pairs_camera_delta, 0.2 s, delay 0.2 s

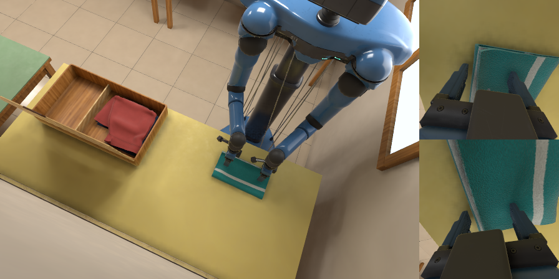R 108 103 1465, -13 45 88, -40 79 -46, 76. L 291 184 1449, -12 45 88, -40 79 -46, 77. Base. Camera 1403, 9 -38 -92

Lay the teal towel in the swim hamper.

R: position x=-1 y=+4 z=+9 rotation rx=-0.1 ry=+0.0 rz=+0.0 | L: position x=-1 y=+4 z=+9 rotation rx=-0.1 ry=-0.1 rz=+0.0 | base forward=+0 left=+0 turn_left=+0.0
